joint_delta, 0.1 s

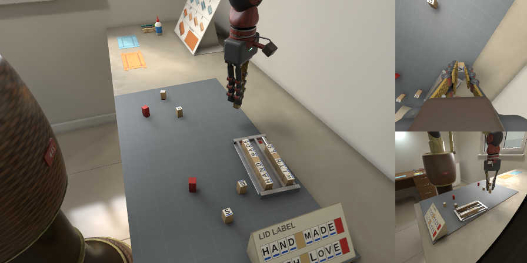R joints -15 42 33 69 3 33 -116, 677 179 133, 4 4 -100, 78 62 5, 17. Torso joints 413. Camera 443 -407 522, 14 75 -65, 98 -20 -2

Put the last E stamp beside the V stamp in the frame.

R553507498493479489652496
